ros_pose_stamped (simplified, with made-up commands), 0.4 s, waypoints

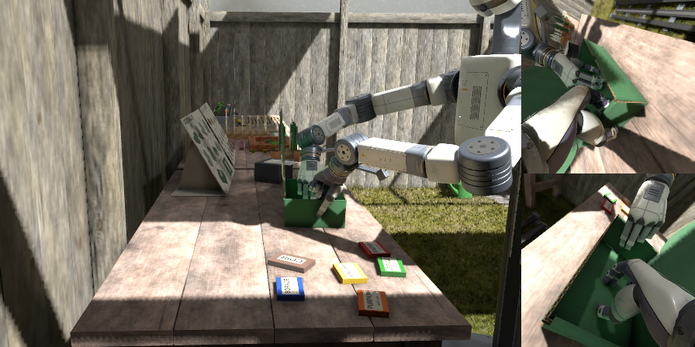R 561 -64 17, 1 0 -100, 10 100 0, 42, tips 16 19 124, 24 76 125, 6 76 125, -10 40 65, -21 39 58. L 571 99 47, 43 2 -90, 10 99 7, 24, tips 14 -28 124, 23 -68 125, 6 -65 125, -10 -40 65, -22 -39 58. Base. Camera 788 1378 428, -4 -98 -21, -100 4 0
right_pose: {position: {x: 0.5611, y: -0.0640, z: 0.0170}, orientation: {x: 0.050, y: 0.999, z: 0.000, w: 0.003}}
right_gripper: {position: 0.0425}
right_thumb: {thumb_x: 0.0156, thumb_y: 0.0188, thumb_z: 0.1239}
right_index: {index_x: 0.0241, index_y: 0.0763, index_z: 0.1249}
right_middle: {middle_x: 0.0062, middle_y: 0.0762, middle_z: 0.1249}
right_ring: {ring_x: -0.0097, ring_y: 0.0400, ring_z: 0.0648}
right_little: {little_x: -0.0212, little_y: 0.0395, little_z: 0.0585}
left_pose: {position: {x: 0.5711, y: 0.0990, z: 0.0469}, orientation: {x: 0.054, y: 0.974, z: 0.023, w: 0.218}}
left_gripper: {position: 0.0239}
left_thumb: {thumb_x: 0.0142, thumb_y: -0.0276, thumb_z: 0.1237}
left_index: {index_x: 0.0232, index_y: -0.0680, index_z: 0.1253}
left_middle: {middle_x: 0.0063, middle_y: -0.0650, middle_z: 0.1254}
left_ring: {ring_x: -0.0098, ring_y: -0.0404, ring_z: 0.0652}
left_little: {little_x: -0.0217, little_y: -0.0387, little_z: 0.0584}
base: {forward: 0.0000, left: 0.0000, turn_left: 0.000}

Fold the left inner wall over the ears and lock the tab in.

right_pose: {position: {x: 0.5598, y: -0.0668, z: 0.0036}, orientation: {x: 0.050, y: 0.999, z: -0.001, w: 0.000}}
right_gripper: {position: 0.0439}
right_thumb: {thumb_x: 0.0153, thumb_y: 0.0176, thumb_z: 0.1238}
right_index: {index_x: 0.0238, index_y: 0.0762, index_z: 0.1258}
right_middle: {middle_x: 0.0062, middle_y: 0.0770, middle_z: 0.1254}
right_ring: {ring_x: -0.0097, ring_y: 0.0399, ring_z: 0.0648}
right_little: {little_x: -0.0210, little_y: 0.0395, little_z: 0.0585}
left_pose: {position: {x: 0.5737, y: 0.0999, z: 0.0445}, orientation: {x: 0.055, y: 0.975, z: 0.022, w: 0.216}}
left_gripper: {position: 0.0027}
left_thumb: {thumb_x: 0.0176, thumb_y: -0.0568, thumb_z: 0.1128}
left_index: {index_x: 0.0221, index_y: -0.0536, index_z: 0.1207}
left_middle: {middle_x: 0.0053, middle_y: -0.0510, middle_z: 0.1187}
left_ring: {ring_x: -0.0098, ring_y: -0.0404, ring_z: 0.0634}
left_little: {little_x: -0.0207, little_y: -0.0397, little_z: 0.0570}
base: {forward: -0.0001, left: 0.0000, turn_left: 0.000}
